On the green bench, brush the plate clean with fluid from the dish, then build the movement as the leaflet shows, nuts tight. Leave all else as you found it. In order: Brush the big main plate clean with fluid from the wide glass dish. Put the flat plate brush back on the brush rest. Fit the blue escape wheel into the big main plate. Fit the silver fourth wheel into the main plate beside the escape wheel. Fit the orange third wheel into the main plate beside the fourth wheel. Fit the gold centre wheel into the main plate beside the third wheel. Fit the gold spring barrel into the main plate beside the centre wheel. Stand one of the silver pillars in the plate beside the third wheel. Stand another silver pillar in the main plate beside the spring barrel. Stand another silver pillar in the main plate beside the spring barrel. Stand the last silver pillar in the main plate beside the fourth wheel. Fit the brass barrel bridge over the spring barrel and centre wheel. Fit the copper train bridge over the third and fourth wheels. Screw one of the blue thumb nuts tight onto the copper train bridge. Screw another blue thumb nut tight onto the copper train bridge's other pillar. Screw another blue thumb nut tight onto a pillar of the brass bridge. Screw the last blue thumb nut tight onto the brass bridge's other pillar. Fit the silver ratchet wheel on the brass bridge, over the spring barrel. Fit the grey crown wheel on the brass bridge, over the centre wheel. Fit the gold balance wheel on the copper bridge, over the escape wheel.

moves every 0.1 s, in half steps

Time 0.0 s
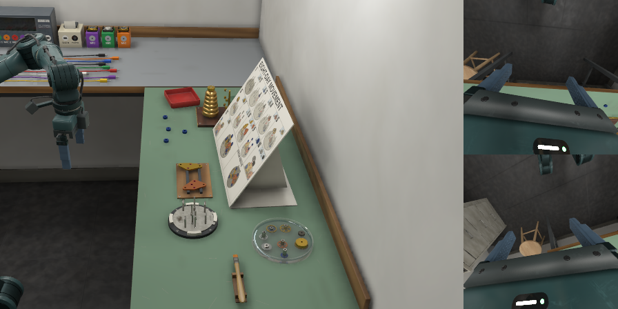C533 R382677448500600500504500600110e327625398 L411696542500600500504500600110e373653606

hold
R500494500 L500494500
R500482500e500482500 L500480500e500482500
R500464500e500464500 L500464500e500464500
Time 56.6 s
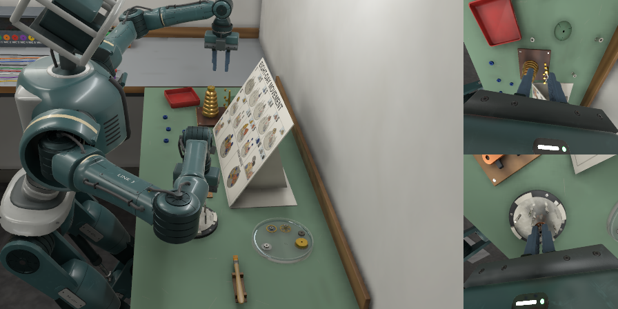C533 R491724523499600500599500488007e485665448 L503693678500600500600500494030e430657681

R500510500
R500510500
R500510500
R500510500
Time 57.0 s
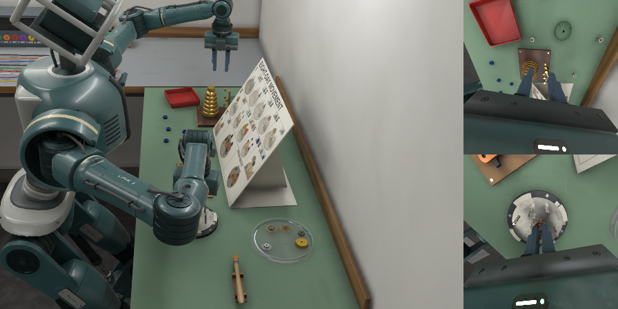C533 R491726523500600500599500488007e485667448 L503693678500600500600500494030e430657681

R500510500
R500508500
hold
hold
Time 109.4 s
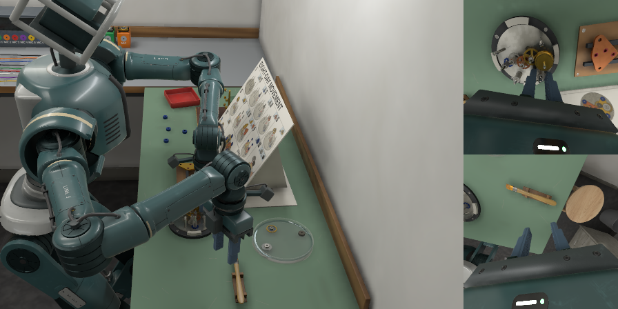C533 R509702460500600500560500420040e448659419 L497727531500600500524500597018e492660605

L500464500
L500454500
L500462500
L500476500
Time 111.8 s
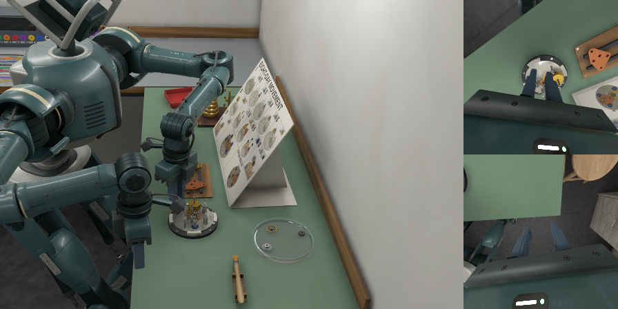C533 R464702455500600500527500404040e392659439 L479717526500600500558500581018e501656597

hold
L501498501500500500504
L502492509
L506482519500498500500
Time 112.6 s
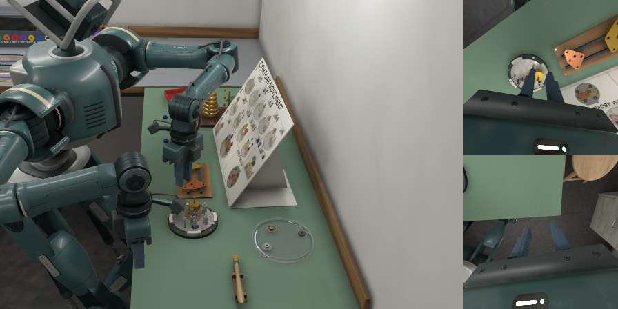C533 R464702455500600500527500404040e392659439 L482711538500600500556500583022e505653612

L527476600501492501500e506482604
L524480603501492501500
L523484604503492500500
L521486603503492500500
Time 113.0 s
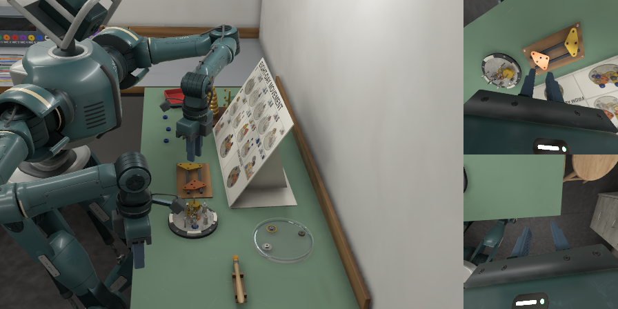C533 R464702456500600500527500404040e392659439 L489706563500600500550500587022e505650636

L521484603500490500500
L519484603500490500500
L519486603501492501500
L519488603503492500500e447504601
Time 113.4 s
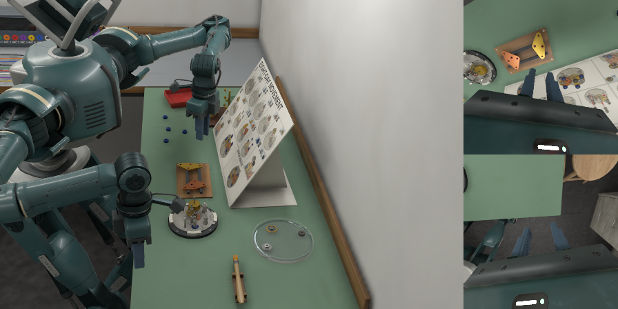C533 R464702455500600500527500404040e392659439 L493703586500600499544501590022e498652661

L517488604501492499500e435504601
L514490604500492500500
L516490605501490501500
L516492603501490501500
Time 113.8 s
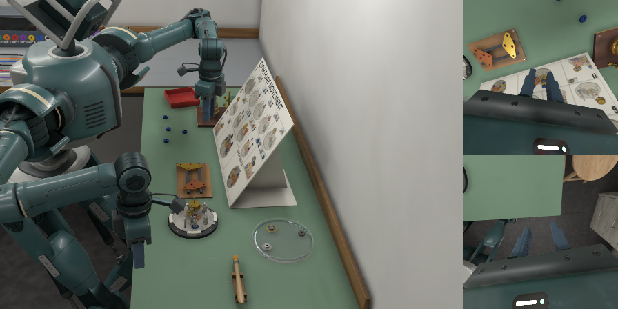C533 R464702456500600500527500404040e392659439 L497700609500600499538501593022e482654682

L517492604501490499500
L517492604501490499500
L517492604501490501500
L519494603500490500500
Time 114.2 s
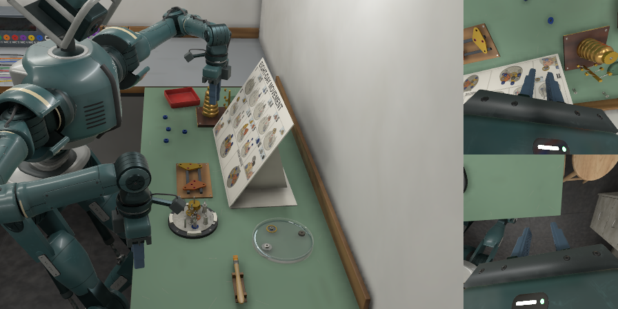C533 R464702455500600500527500404040e392659439 L500698632500600499530501595022e462659695

L520496601501488499500
L523496604503488500500
L527498603501488499500
L529500602501488499500e459514508
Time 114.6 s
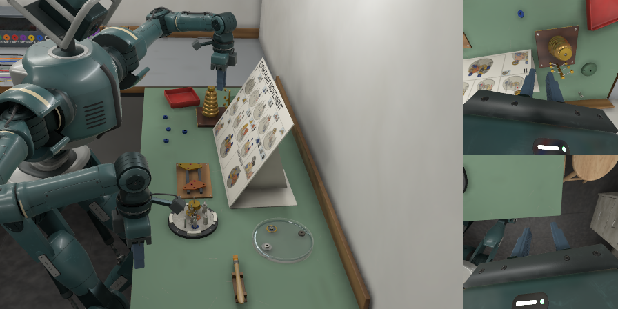C533 R464702455500600500527500404040e392659439 L505698655500600500522500598022e448662701

L534502602500488500500e476514503
L540502599500486500500
L546506594501486499500
L553512590501486499500
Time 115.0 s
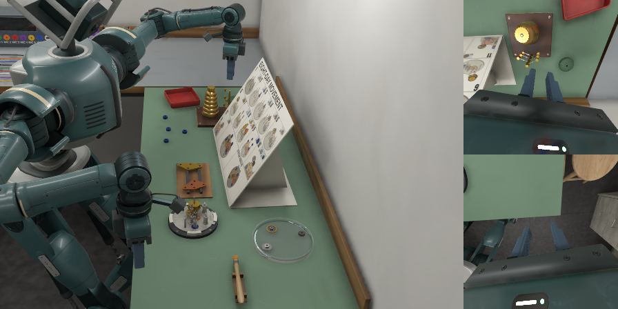C533 R464702455500600500527500404040e392659439 L513698677500600499512501599022e445664701

L565518582503484500500
L575524572503484500500
L583532557501486499500
L587540547501486499500
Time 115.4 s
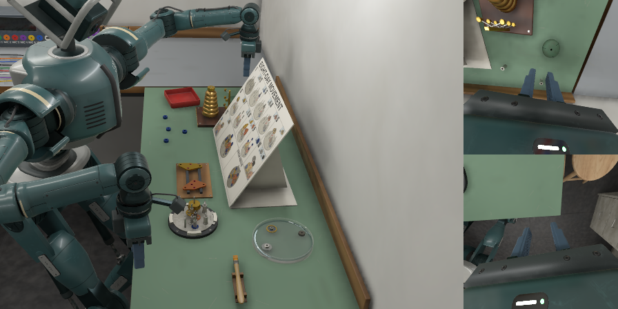C533 R464702455500600500527500404040e392659439 L526703692499600499502501600022e455662699

L588552533501488499500
L583562519501490499500
L566570510501492499500
L549574503501494499500
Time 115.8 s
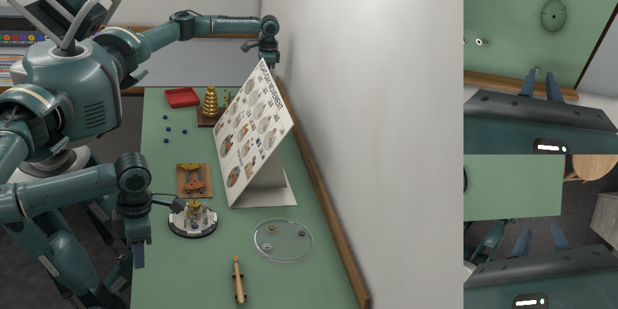C533 R464702455500600500527500404040e392659439 L544717700499600499492500600022e471661691

L528556498
L513536496500498497500
L506518497e503498500
Le500494500
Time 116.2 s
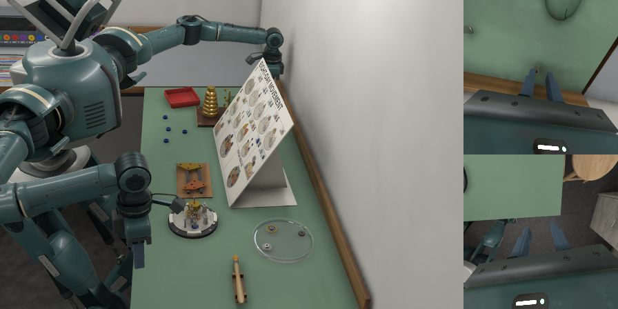C533 R464702455500600500527500404040e392659439 L548726700500600500490500600022e475663688

L501500499
L500502500
hold
hold
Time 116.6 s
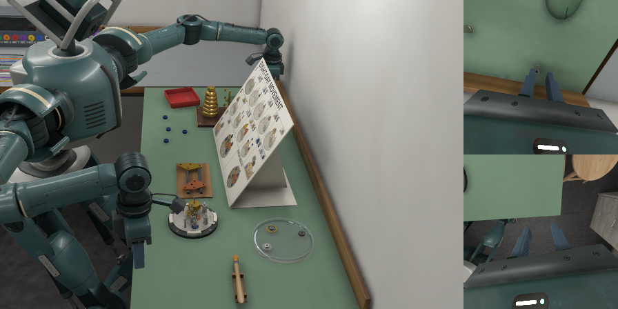C533 R464702455500600500527500404040e392659439 L548726700500600500491500600022e475663688

hold
L500506492
L499512484
L499518487
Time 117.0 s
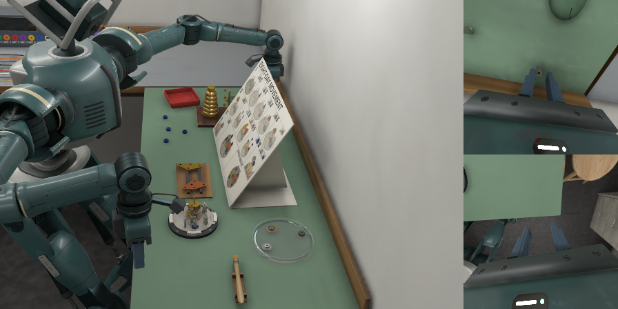C533 R464702455500600500527500404040e392659439 L548727698500600500491500600022e474663688

L500522494
L501516499
L500506500
hold
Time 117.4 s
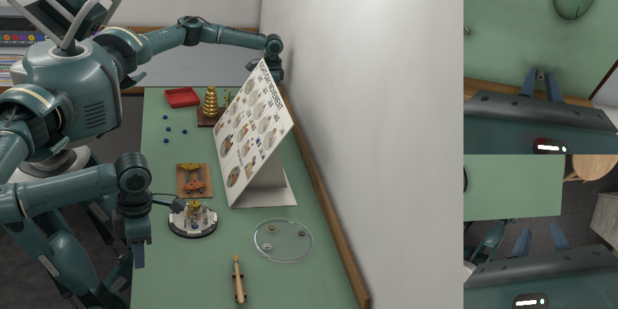C533 R464702455500600500527500404040e392659439 L548731697500600500490500600022e475664688

hold
L500500500500500500478
hold
hold
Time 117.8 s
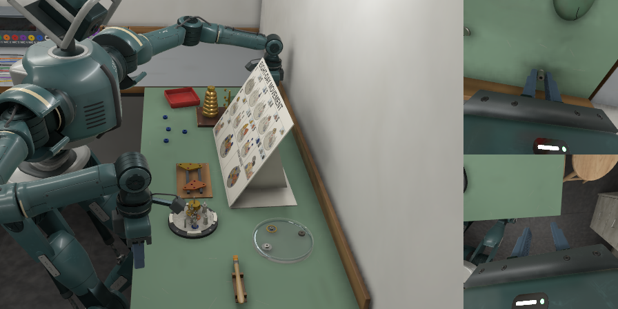C533 R464702455500600500527500404040e392659439 L548731697500600500491500600012e475664688

hold
hold
hold
L500488500
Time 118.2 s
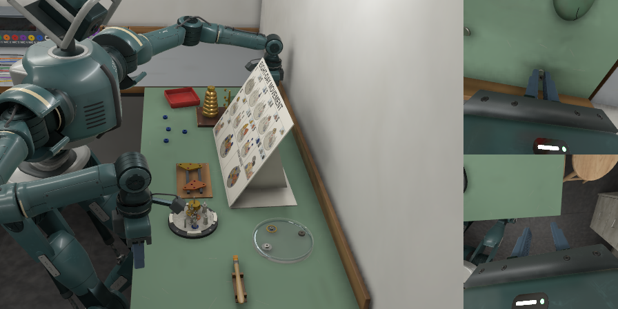C533 R464702455500600500527500404040e392659439 L548731697500600500491500600011e475664688

L500474500
L499466501
L497462500
L493450498
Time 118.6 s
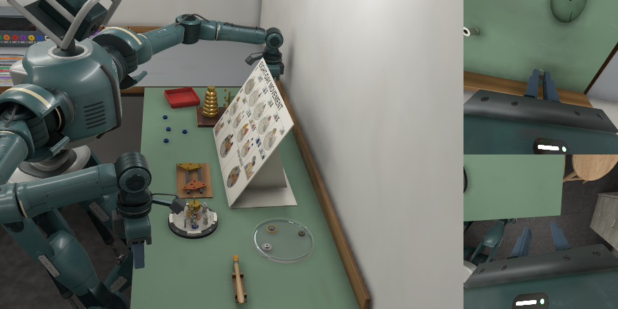C533 R464702455500600500527500404040e392659439 L548724697500600500490500600011e474662689

L483438497
L462428494
L442424488
L426430479
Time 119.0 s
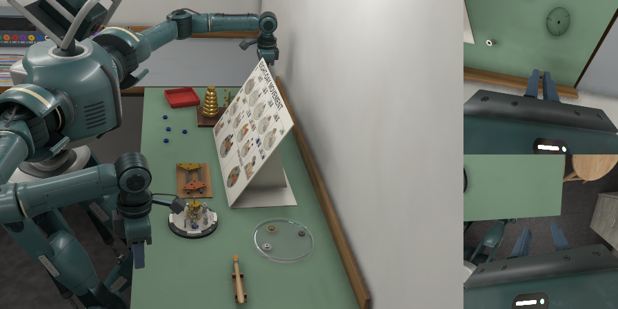C533 R464702455500600500527500404040e392659439 L540708696501600500490500600011e465660694

L416440468
L414452457
L417462446500500503500
L423470432
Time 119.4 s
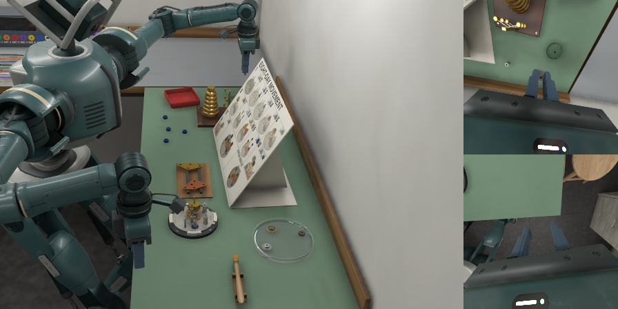C533 R464702455500600500527500404040e392659439 L522697687501600501490499600011e451662700

L429476421e469514507
L440484411e484510501
L449488403e501502499
L459492399e516494496
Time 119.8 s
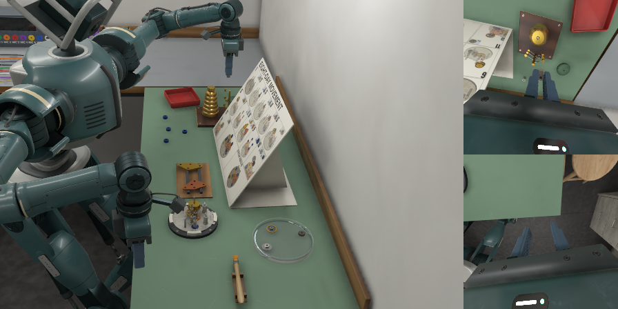C533 R464701455500600500527500404040e392659439 L509693668501600501490499599011e446664701

L466498395499498501500e529492493
L472500393
L476502392
L480502393497500503500
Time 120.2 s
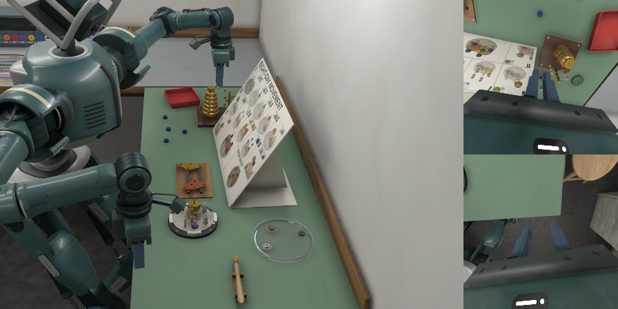C533 R464702455500600500527500404040e392659439 L502692646501600501489499599011e455661699

L484504392
L486508390
L487508389e583470451
L489508393e582470441
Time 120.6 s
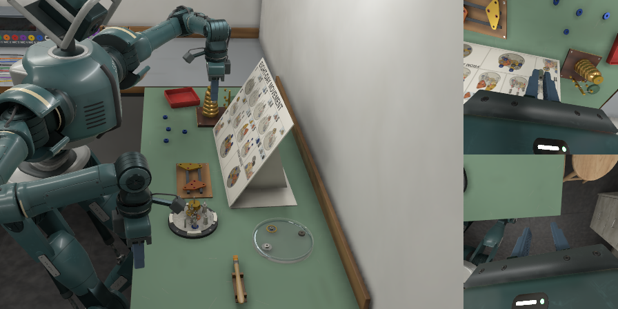C533 R464702455500600500527500404040e392659439 L499693622500600500489500599011e472656690

L490510395500498500500e582470430
L490512392
L490512392499500501500
L489514393
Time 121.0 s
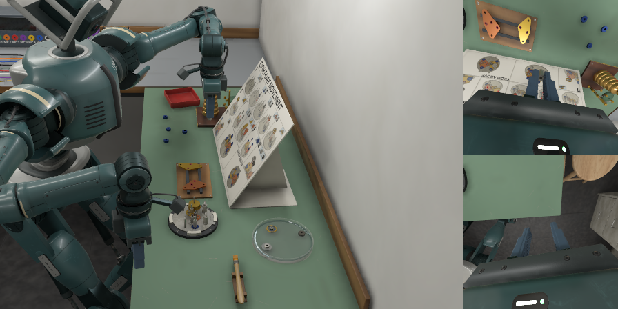C533 R464702455500600500527500404040e392659439 L497696598500600501488499599011e490650672

L489514393
L487514395
L486516396e539484395
L484518395e532488394
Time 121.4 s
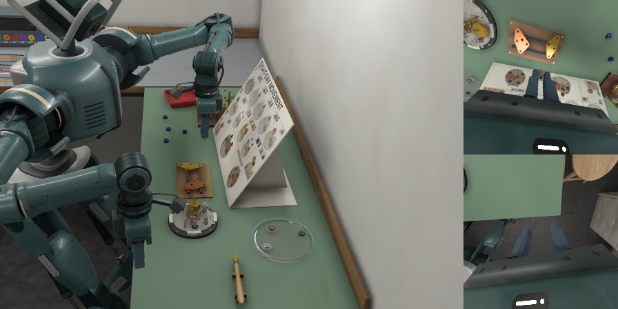C533 R464702455500600500527500404040e392659439 L494699575500600501488499599011e502647649

L481520397499498499500
L478524400
L476526400
L471528401
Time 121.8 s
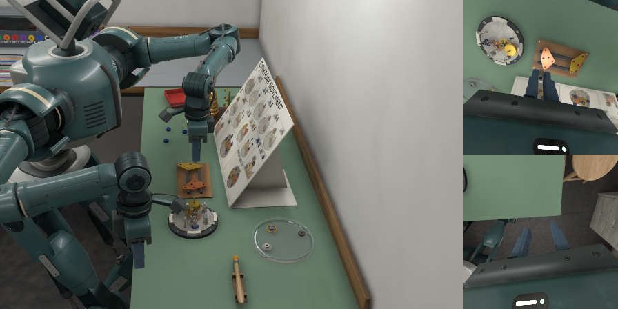C533 R464702455500600500527500404040e392658439 L489704552500600501487499599011e506648625

L470532405
L471538418e489514415
L476542438e488516434
L487538466
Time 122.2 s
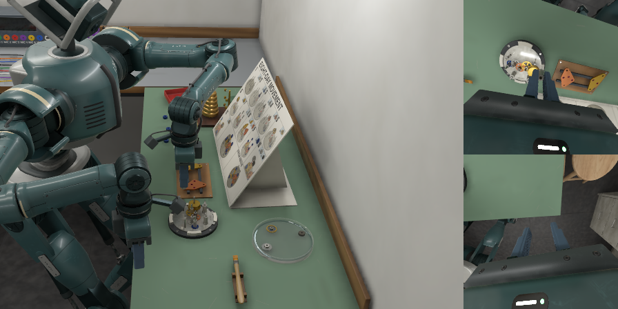C533 R464702455500600500527500404040e392659439 L482712534500600501488500599011e503651605

L495530488
L499518499
L500506500
hold
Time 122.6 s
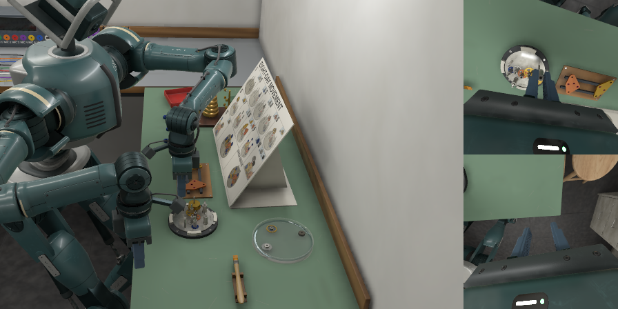C533 R464702455500600500527500404040e392659439 L481717532500600500488500599011e503654604

hold
hold
hold
L500500500
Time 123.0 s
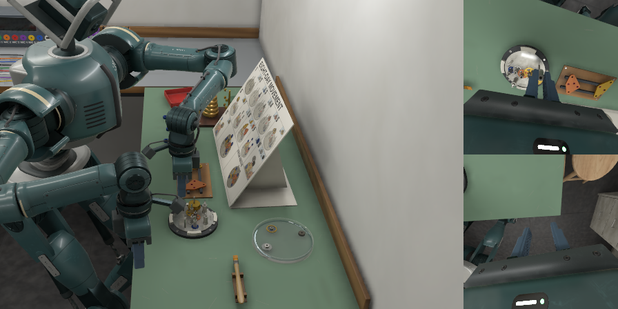C533 R464702455500600500527500404040e392659439 L481717532500600500488500599011e503654604

hold
hold
L501502499
L503504494
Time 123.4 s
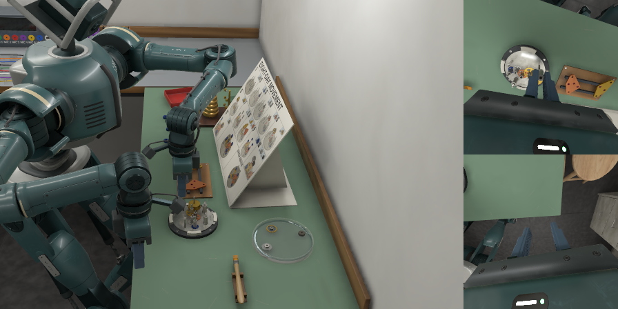C533 R464702455500600500527500404040e392659439 L482717532500600500488500599011e503654604

L506506495
L506508497
L503508500
L500506500
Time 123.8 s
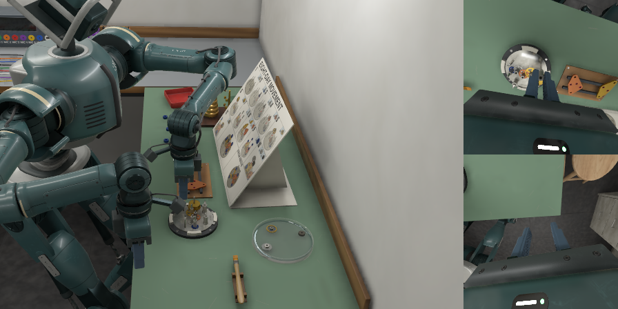C533 R464702455500600500527500404040e392659439 L482718532500600500488500599011e503655603

L500506500
L500506500
L499506499
L499506496
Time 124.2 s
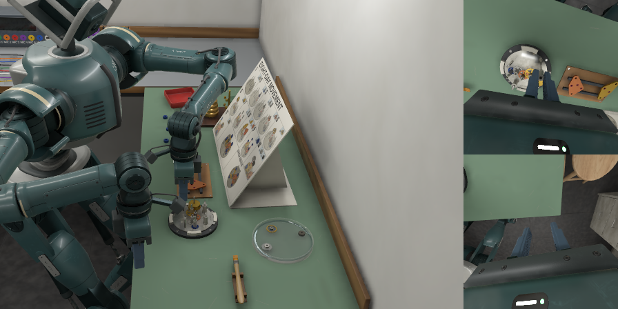C533 R464702455500600500527500404040e392659439 L482720531500600500488500599011e503655603

L500504497
L503502503
L501502507
L498502504
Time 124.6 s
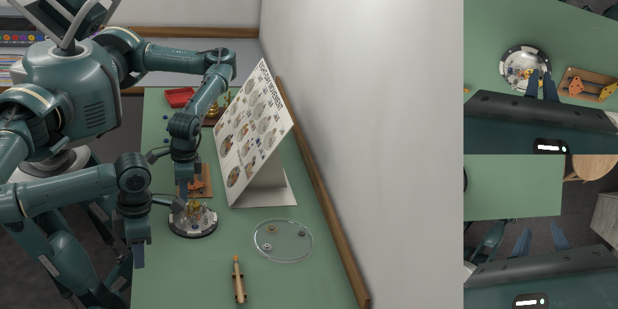C533 R464702455500600500527500404040e392659439 L483720532500600500488501599011e503656603

L494502497
hold
L501502499501500501500
L506502500
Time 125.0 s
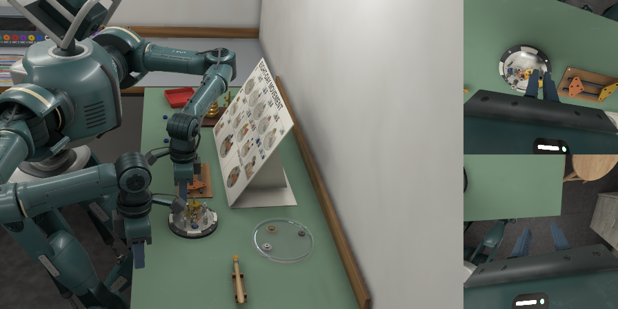C533 R464702455500600500527500404040e392659439 L482721531501600500488500599011e503656603

L501502501
L496500504
L494500503
L499502499
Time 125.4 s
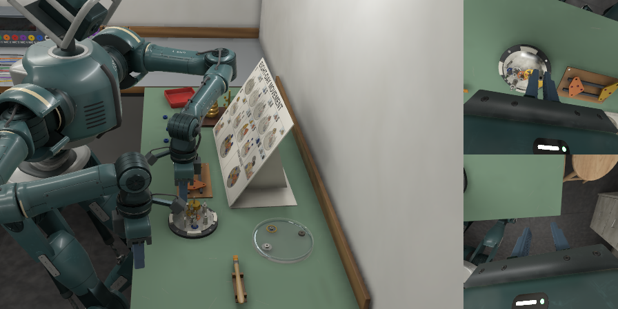C533 R464702455500600500527500404040e392659439 L482721532501600500487500599011e503656603

L499504499
L500508500
L500510500
L500510500
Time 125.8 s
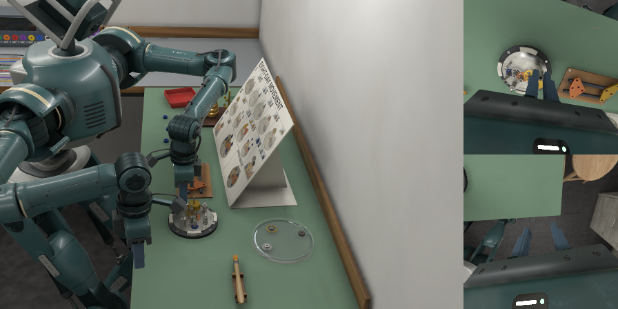C533 R464702455500600500527500404040e392659439 L482722532500600501488500599011e503657603

L500508500
L500508500
L500510500
L500510500
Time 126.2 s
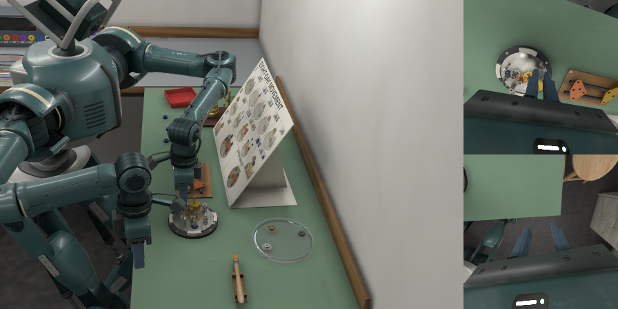C533 R464702455500600500527500404040e392659439 L482725532500600500488500599011e503658603

L500510500
L500510500
L500510500
L500508500
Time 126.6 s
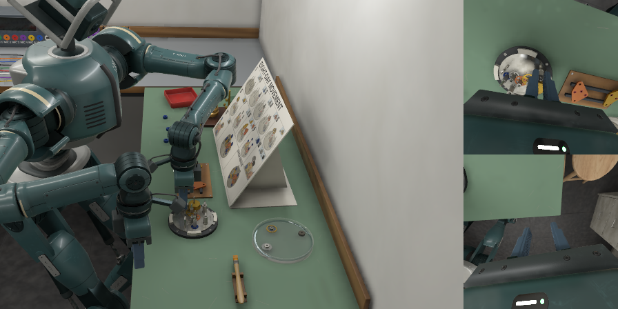C533 R464702455500600500527500404040e392659439 L482726532500600500488500599011e503659602

L500506500
hold
hold
L500502500500500500510
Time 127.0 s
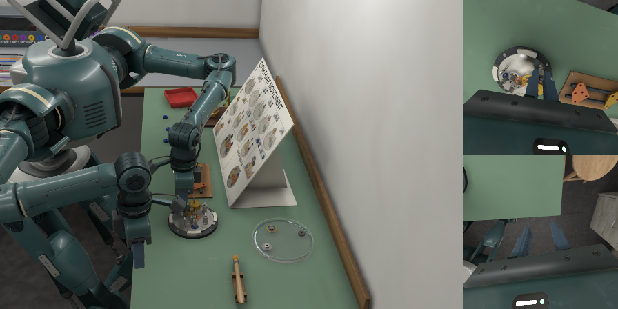C533 R464702455500600500527500404040e392659439 L482727532500600500488500599011e503660602

L500502500500500500508
hold
hold
L500494500
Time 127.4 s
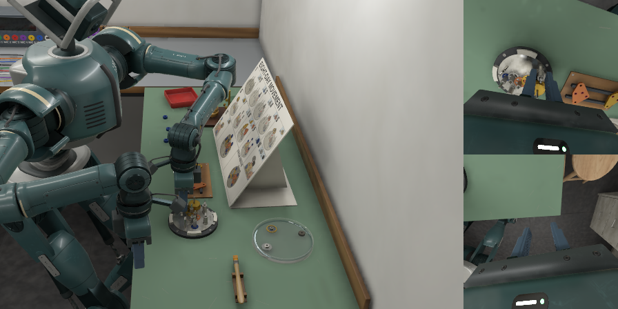C533 R464702455500600500527500404040e392659439 L482728532500600500488500599019e503660602

L500484500
L500472500e500478503
L500460500
L500456500
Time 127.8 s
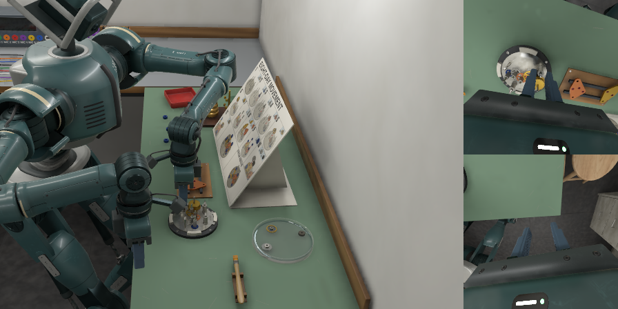C533 R464702455500600500527500404040e392659439 L482722532500600500488500599019e503656603

L501460504
L505464514
L508456539
L513450564500500500504
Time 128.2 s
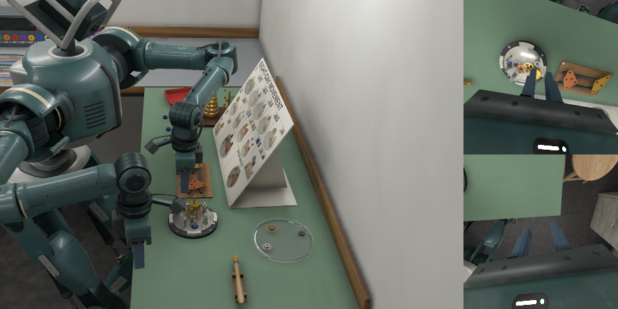C533 R464702455500600500527500404040e392659439 L483712536500600500488500599019e504652608

L516454586
L516462597e505476599
L516466603
L516472605
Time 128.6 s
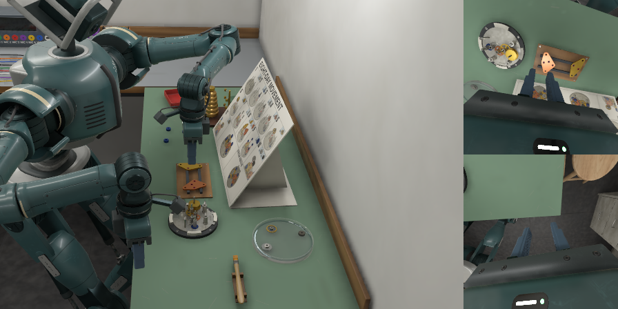C533 R464702455500600500527500404040e392659439 L487704553501600500488500599023e505647629

L516478605
L517480607
L516482605
L516484605e455504610
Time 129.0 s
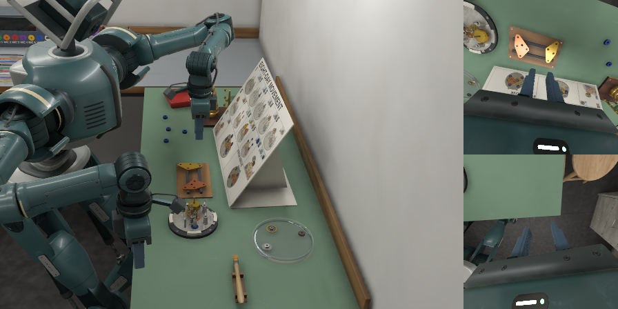C533 R464702455500600500527500404040e392659439 L491699580500600500488500599023e500648654

L519484605
L519486605
L521488606
L523490607
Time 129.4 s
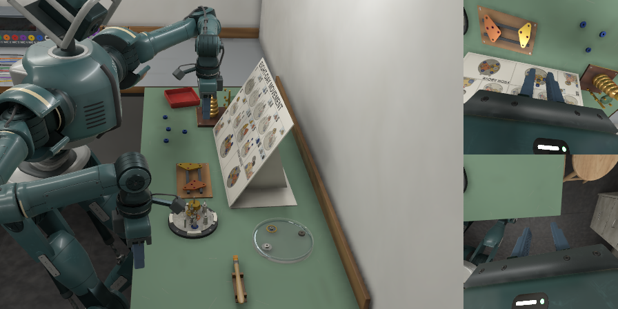C533 R464702455500600500527500404040e392659439 L495695604500600500488500599023e486651677

L523490604
L524490606500504500500
L527492606501510499500
L531494605501522499500
